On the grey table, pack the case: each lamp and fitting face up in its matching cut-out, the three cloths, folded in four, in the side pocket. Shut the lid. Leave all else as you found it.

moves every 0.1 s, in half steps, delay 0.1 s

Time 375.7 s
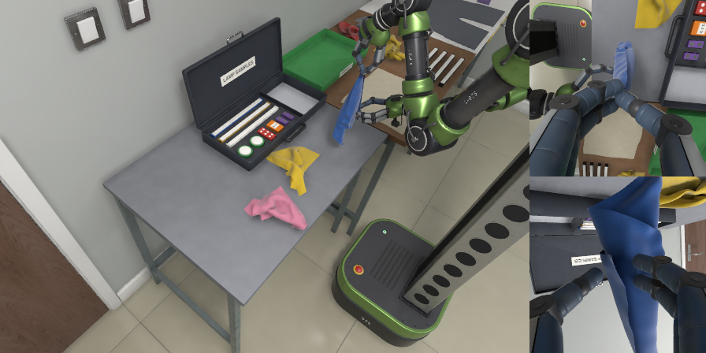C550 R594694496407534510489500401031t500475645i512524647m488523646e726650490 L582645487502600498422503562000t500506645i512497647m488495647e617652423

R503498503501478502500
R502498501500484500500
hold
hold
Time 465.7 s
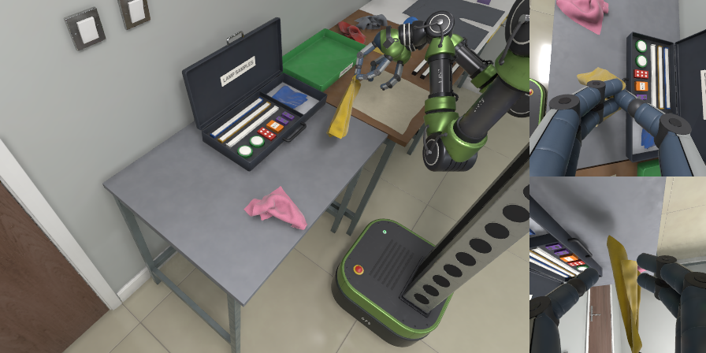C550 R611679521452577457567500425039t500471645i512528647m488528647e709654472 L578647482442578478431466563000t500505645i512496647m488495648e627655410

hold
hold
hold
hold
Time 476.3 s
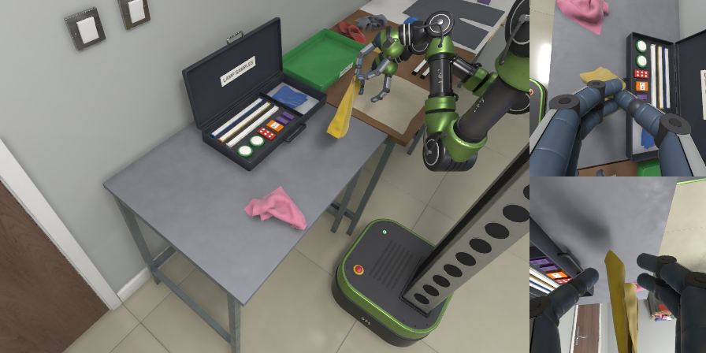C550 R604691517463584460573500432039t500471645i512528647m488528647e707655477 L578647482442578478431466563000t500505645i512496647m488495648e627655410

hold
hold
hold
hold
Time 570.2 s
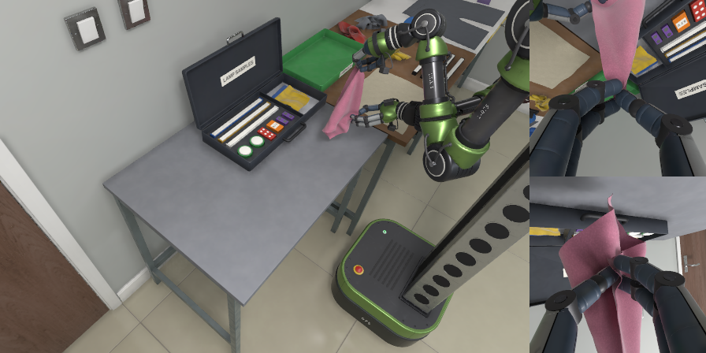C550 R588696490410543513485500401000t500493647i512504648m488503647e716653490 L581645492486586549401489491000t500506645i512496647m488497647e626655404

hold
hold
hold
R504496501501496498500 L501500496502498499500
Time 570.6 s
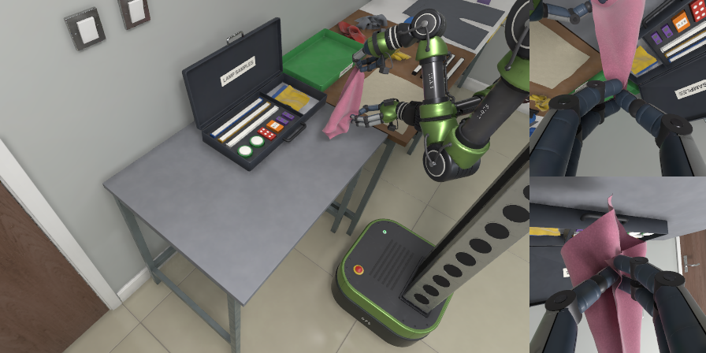C550 R588696490410543513485500401000t500493647i512504648m488503647e716653490 L581645492486586549401489491000t500506645i512496647m488497647e626655404

R508494506502492493500 L500500494501496498500
R514490513502486487500 L501504489503494495500
R520488517503482482500 L502506485502490493500
R523484522502478479500 L501508483504488491500
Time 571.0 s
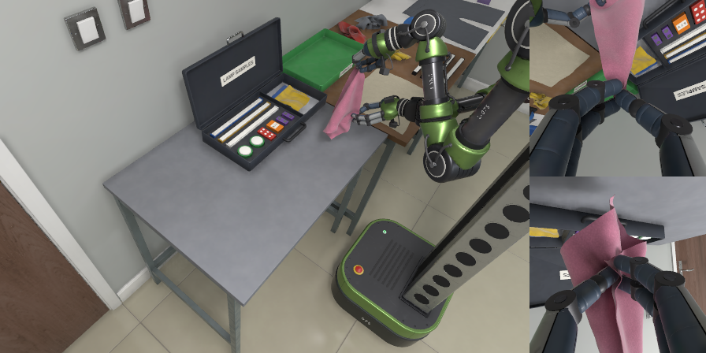C550 R590695492413548508492502400000t500493647i512504648m488503647e720652490 L581646491486586550401492487000t500506645i512496647m488497647e626655402

R526482524503476476500 L501508481504486491500
R526478526503474474500 L500510479504486491500
R526480526505474474500 L500510479504486491500
R526478526505472474500 L500510479504486491500
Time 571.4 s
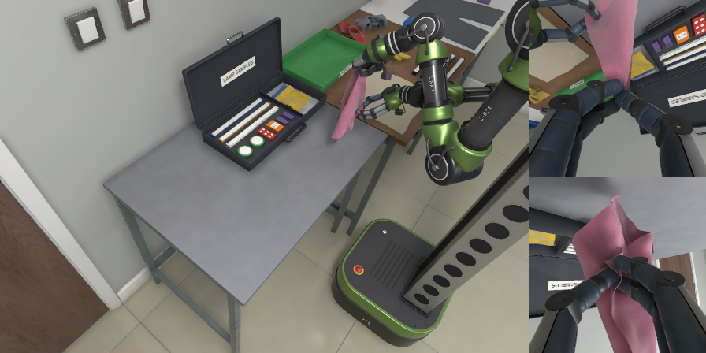C550 R595693496421561496508503400000t500493647i512504648m488503647e726651486 L581648488487585551402498479000t500506645i512496647m488497647e627655400

R526480526505472476500 L501510481503486489500
R526480526503474476500 L501510481503486489500
R524480526505474474500 L500510479505486490500
R524480524505474474500 L500508479505486490500
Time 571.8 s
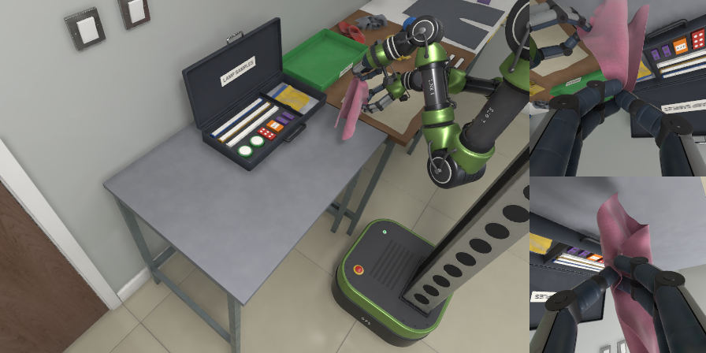C550 R600690500433573486524503403000t500493647i512505648m488503647e727650481 L581650485488585552404505471000t500506645i512496647m488497647e627655398

R524480524505472474500 L502510479504486491500
R527478521507472473500 L505512480503486489500
R526474519509474474500 L506516479503486489500
R526470517512474476500 L509518481503486489500
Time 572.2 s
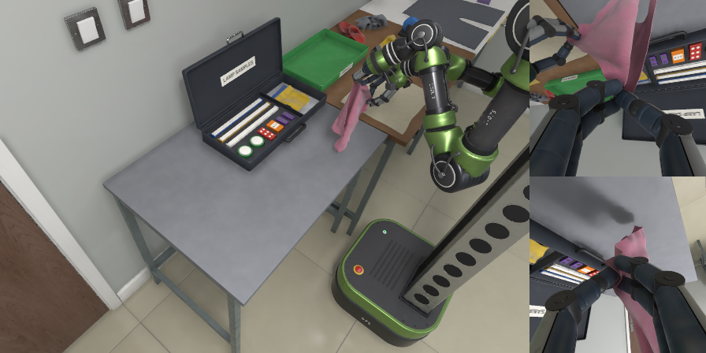C550 R604686504448583479539501408000t500493647i512505648m488503647e722652477 L581652482489584553408511463000t500506645i512496647m488497647e629655395

R527468513514476475500 L511522480504486491500
R528464511515476475500 L513524480504486491500
R528462511517476474500 L515524479504486491500
R528464511517476474500 L515524479505486488500
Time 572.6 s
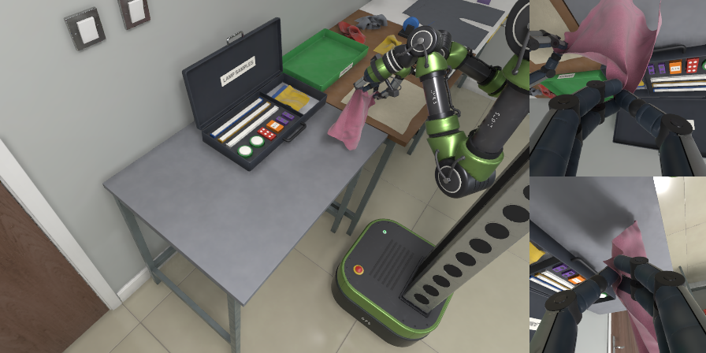C550 R609681507464591480552502415000t500493647i512505648m488503647e718653478 L583656478490584554412518456000t500506645i512496647m488497647e631655390

R526464511517476474500 L515526479505486488500
R526464511517478474500 L515526479503486489500
R526464509517478474500 L515526481503486489500
R528464509517476474500 L517526480503486489500
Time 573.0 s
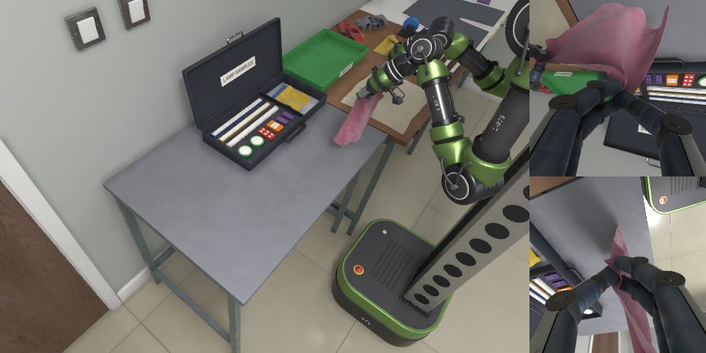C550 R614675509481597486564501423000t500493647i512505648m488503647e712654480 L585661475491583555418525449000t500506645i512496647m488497647e633654385

R528464509516476477500 L517526480503486489500
R528466509516478477500 L515524481503488489500
R524468510515480479500 L513522482504488491500
R519474507511484482500 L510518485502490493500
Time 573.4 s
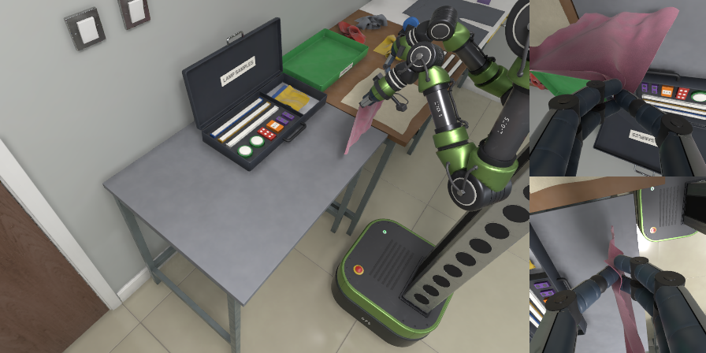C550 R619669511496600494574499432000t500493647i512505648m488503647e706655482 L588665472492582556424531443000t500506645i512495648m488497647e635653380

R514480504509488487500 L509514489503494495500
L504506493501496498500
R507496502 L503502495
hold
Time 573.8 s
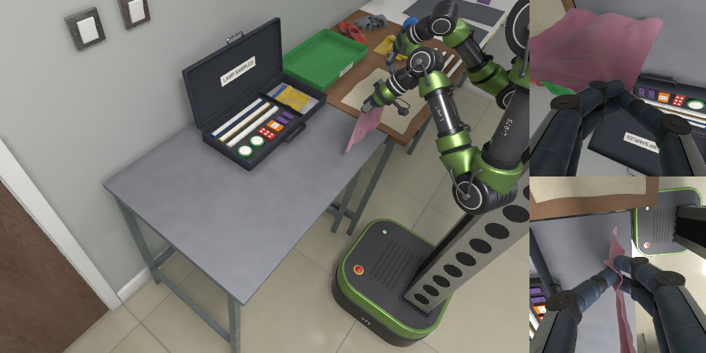C550 R620667512502600498577497436000t500493647i512505648m488503647e704655482 L588667471492582557426533441000t500506645i512499646m488497647e636653378

R502500499499500498500
hold
hold
hold
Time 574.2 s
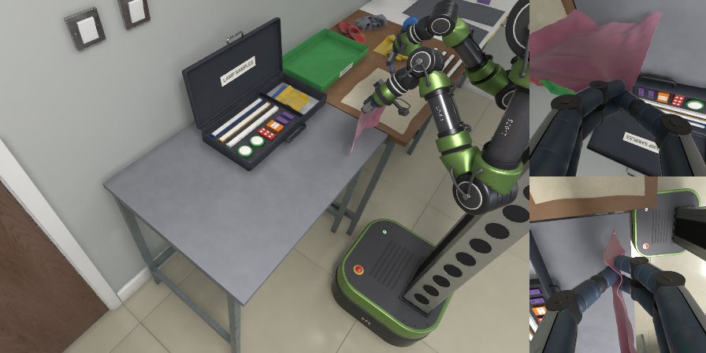C550 R620667512503600498577496436000t500493647i512505648m488503647e703655482 L589667471492582556426533441000t500506645i512499646m488497647e636653378

hold
hold
R502498499
hold
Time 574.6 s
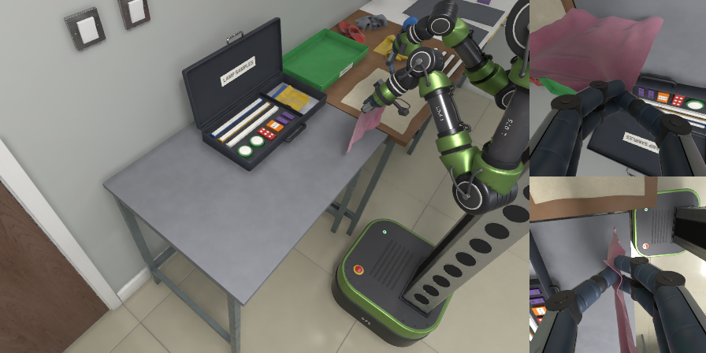C550 R620667512503600498577496436000t500493647i512505648m488503647e703655482 L589667471492582556426533441000t500506645i512499646m488497647e636653378

hold
hold
hold
hold
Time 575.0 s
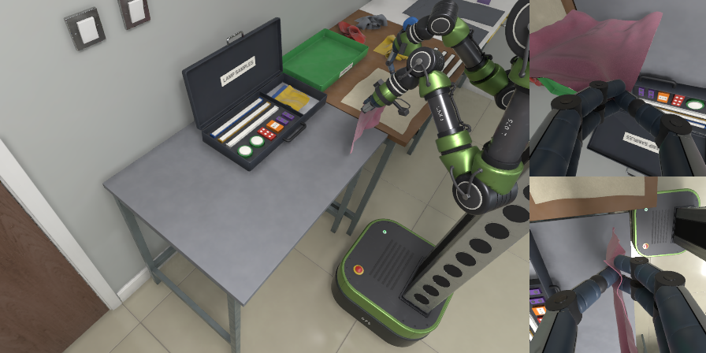C550 R620667512503600498577496436000t500493647i512505648m488503647e703655482 L588667471492582556426533441000t500506645i512499646m488497647e636653378

hold
hold
hold
hold
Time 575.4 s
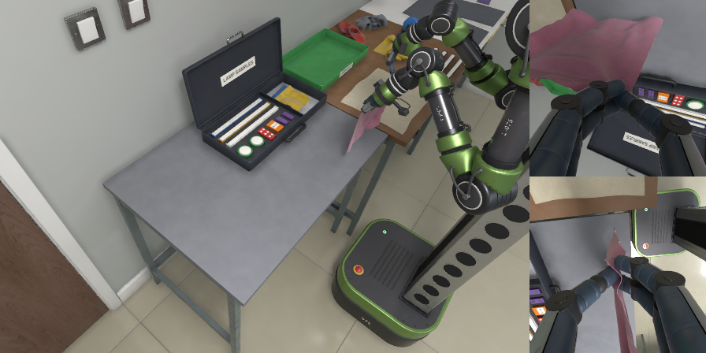C550 R620667512503600498577496436000t500493647i512505648m488503647e703655482 L588667471492582556426533441000t500506645i512499646m488497647e636653378

hold
hold
hold
hold
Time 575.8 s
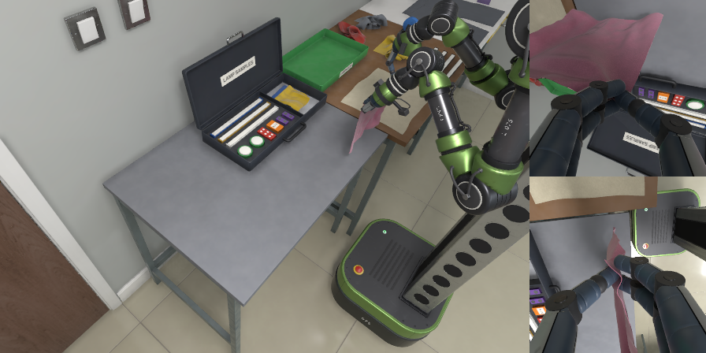C550 R620667512503600498577496436000t500493647i512505648m488503647e703655482 L588667471492582556426533441000t500506645i512499646m488497647e636653378

hold
hold
hold
hold
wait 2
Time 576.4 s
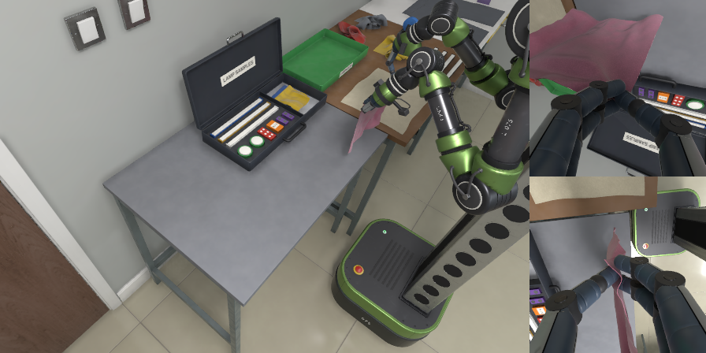C550 R620667512503600498577496436000t500493647i512505649m488503647e703655482 L588667471492582556426533441000t500506645i512499646m488497647e636653378

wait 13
R508502493 L508502493
R519508486 L517508487
R534516473 L532516474
R546522464 L545522462
R556528457 L555528455
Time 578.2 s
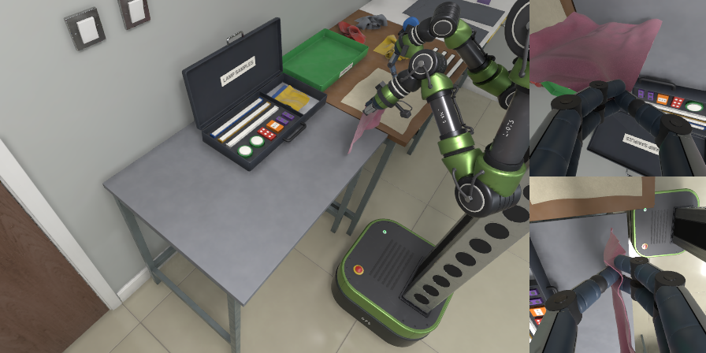C550 R624669509503600498577496436000t500493647i512505649m488503647e710654481 L592669468492582556426533441000t500506645i512499646m488497647e637651371

R559532453 L557532452
R556538457 L554538455
R549542463 L547542461
R541548469 L540548467
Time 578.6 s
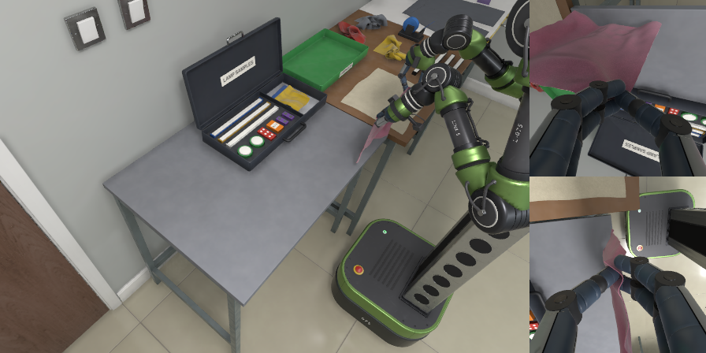C550 R633674501503600498577496436000t500493647i512505649m488503647e726651481 L601675460491582556426533441000t500506645i512499646m488497647e635645356

R536552473 L536552473
R531554476 L531554476
R524554483 L524554481
R514554490 L514554490
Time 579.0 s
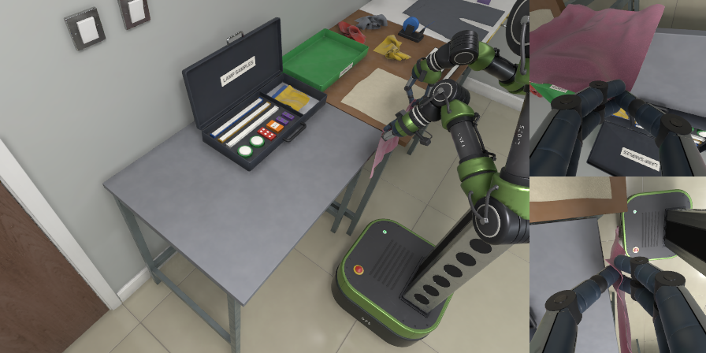C550 R639683497503600498577496436000t500493647i512505649m488503647e736647482 L607684456491582556426533441000t500506645i512499646m488497647e630641349

R503554497 L503554497
R493550506 L493550506
R484546515 L483544513
R471536523 L471536523
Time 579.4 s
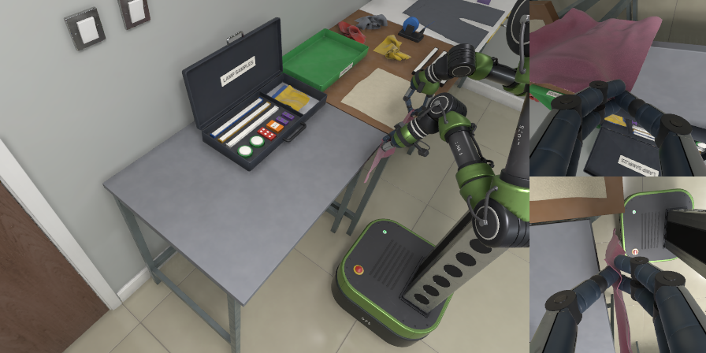C550 R640692497503600498577496437000t500493647i512505649m488503647e736647482 L607693455492582556426533441000t500506645i512499646m488497647e631641349

R463528530 L461528530
R454520536 L454520536
R451516539 L451514539
R448512542 L449512540500500500500
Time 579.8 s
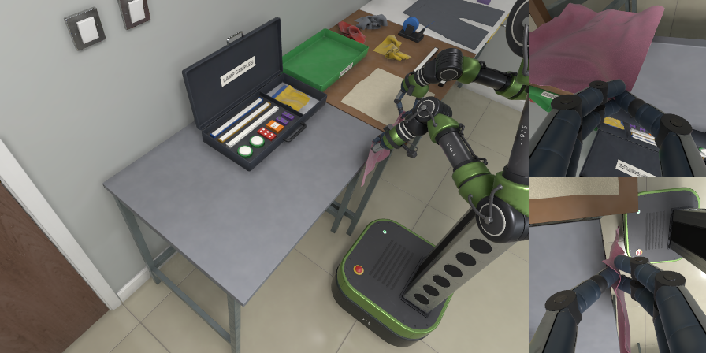C550 R633697502503600498577496436000t500493647i512505649m488503647e728650479 L601698461492582556426533441000t500506645i512499646m488497647e637645357

R448510542 L447510540
R447510540 L447512540
R447510540501500502500 L447510540
R449512540 L449512540
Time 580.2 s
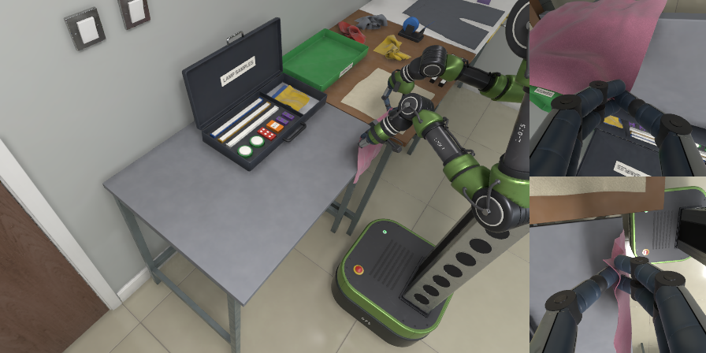C550 R624700509503600498577496437000t500493647i512505649m488503647e718653479 L592700468492582556426534441000t500506645i512499646m488497647e639649368

R449512540 L449512540
R449514540 L449512540
R449514540 L447512540
R449514540 L449514538
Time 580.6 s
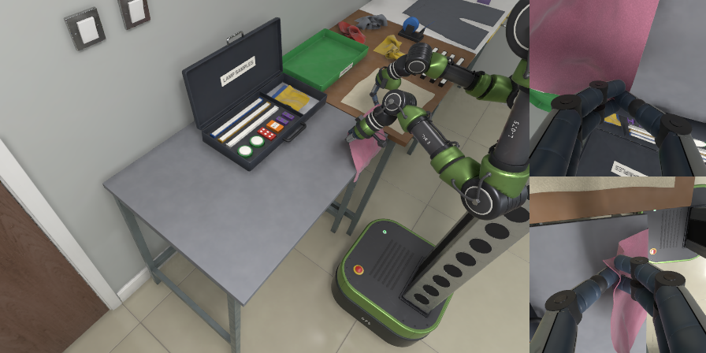C550 R615702516503600498577496437000t500493647i512505649m488503647e707655481 L583702475492582556426534441000t500506645i512499646m488497647e638652378

R449514540 L449514540
R451516539 L451516539
R453520539 L451520537
R452524537 L452524537
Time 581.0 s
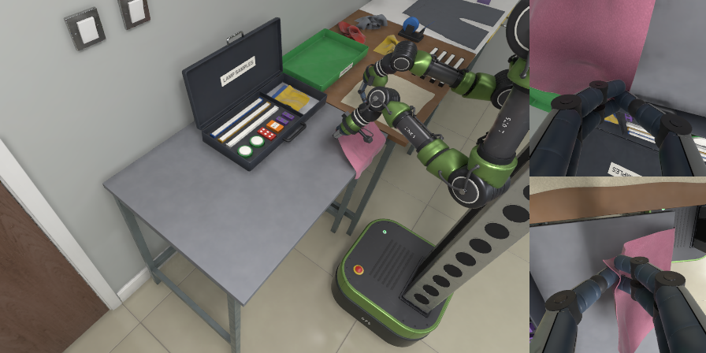C550 R606705523503600498577496437000t500493647i512505649m488503647e697655484 L574705482492582556426534441000t500506645i512499646m488497647e634654388

R452526537 L454526534
R454528536 L456528534
R456530536 L456530534
R458530533 L456528534
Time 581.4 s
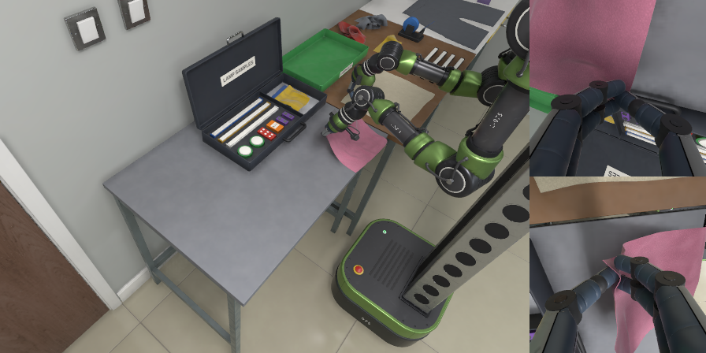C550 R598710530503600497577496437000t500493647i512505649m488503647e688655488 L565710489492582556426534441000t500506645i512499646m488497647e629655396

R460526533 L460526533
R468520526 L468520526
R478514517 L478514517
R490508507 L488508508
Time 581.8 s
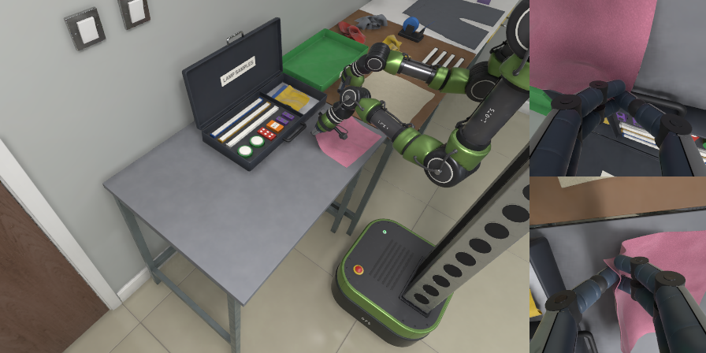C550 R591715536503600497577496437000t500493647i512505649m488503647e681654491 L558715494492582556426534441000t500506645i512499646m488497647e624655403

hold
hold
R502498499 L502498499
hold
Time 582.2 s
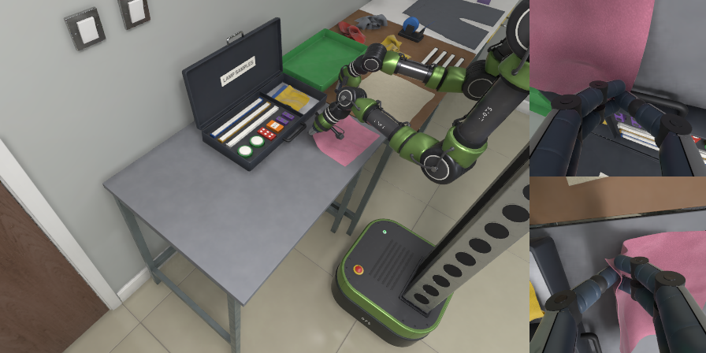C550 R590715536503600498577496437000t500493647i512505649m488503647e681654491 L557716495492582556426533441000t500506645i512499646m488497647e624655403

hold
hold
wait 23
R507498494502500501500 L507496496
R515494487503500503500 L514494490
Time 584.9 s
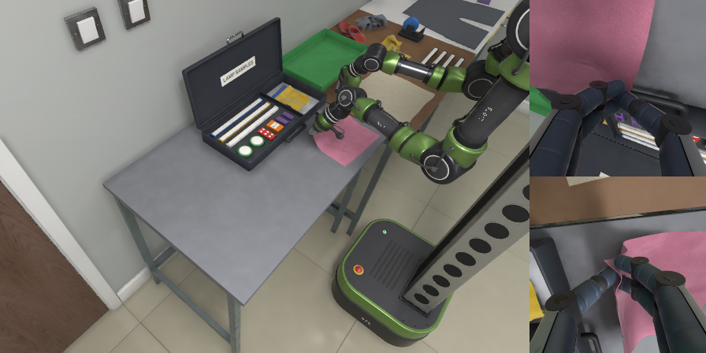C550 R590715536503600498577496437000t500493647i512505649m488503647e681654491 L557716495492582556426533441000t500506645i512499646m488497647e624655403

R529490477507500508500 L524490483
R539488468510500512500 L532488474
R549492461510500514500 L540490467501500502500
R554496457513500515500 L544494464503500503500
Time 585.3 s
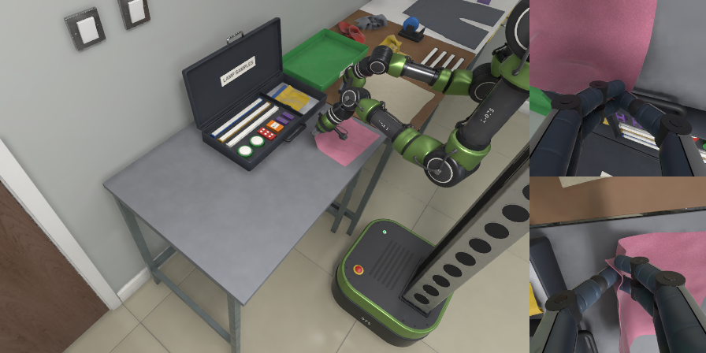C550 R594714532498600502577503437000t500493647i512505649m488503647e691655487 L561714492492582556426533441000t500506645i512499646m488497647e628655398

R554504457513500517500 L546504464504498505500
R554512457513500517500 L546512464504498507500
R552516458513500515500 L544518464504498507500
R552520458513500515500 L542520467505498509500
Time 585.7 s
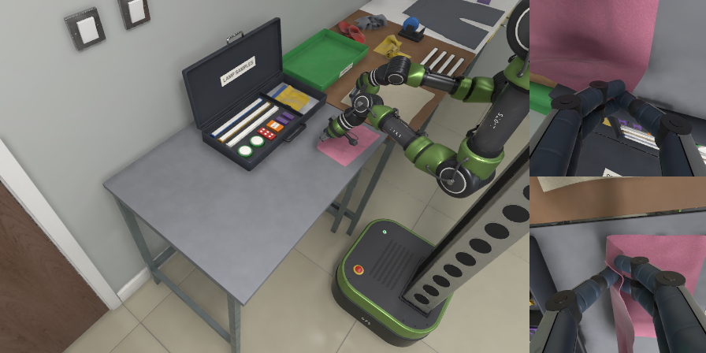C550 R603715525488599510576515437000t500493647i512505649m488503647e707655481 L569715486489581558426532441000t500506645i512499646m488497647e633655389

R549522461513498515500 L540522467505498509500
R546526464511498516500 L540524467505498511500
R542528465510500514500 L537526468505496511500
R540530465510500514500 L537528470505496511500
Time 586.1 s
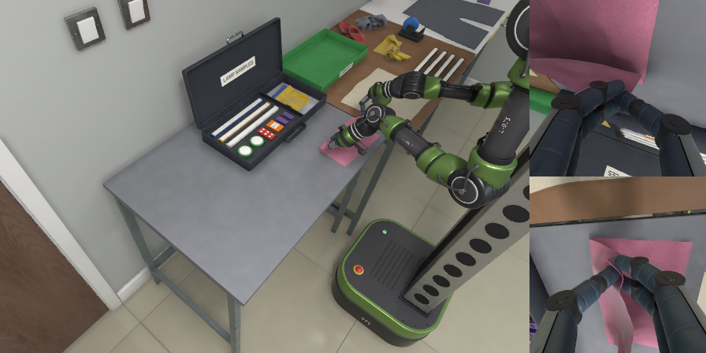C550 R611719519480596517575527439000t500493647i512505649m488503647e719653479 L575719480483578560425529441000t500506645i512499646m488497647e636653381

R539528468510500512500 L534526473503496512500
R535526471508500512500 L532524474503498510500
R533524476507500508500 L527522478502498508500
R529522477506500507500 L523520479504498505500
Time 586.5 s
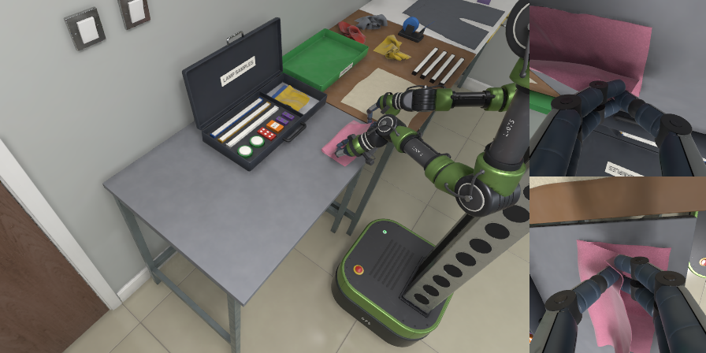C550 R617724514473594522572535441000t500493647i512505649m488503647e727650481 L581723476477576561424526440000t500506645i512499646m488497647e636652374

R525520480506500505500 L524520481504498505500
R524518481504500505500 L522518481
R522518483504500505500 L520516484501500504500
R520516484504500505500 L518514484501500504500
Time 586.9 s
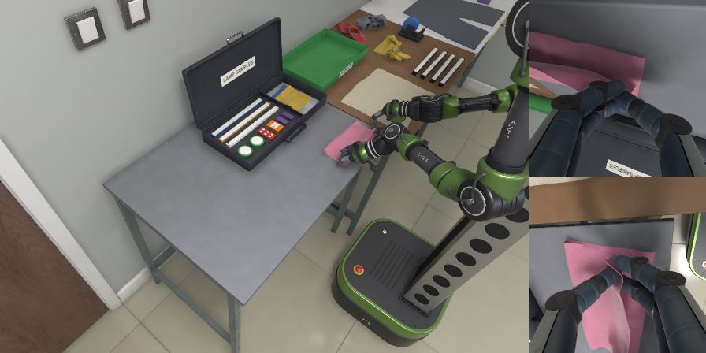C550 R622727510470592525571539442000t500493647i512505649m488503647e731649483 L585727472474574562424524439000t500506645i512499646m488497647e635651371

R516512485 L517512487501500504500
R514510490 L512510490
R507506494501500502500
R503502497
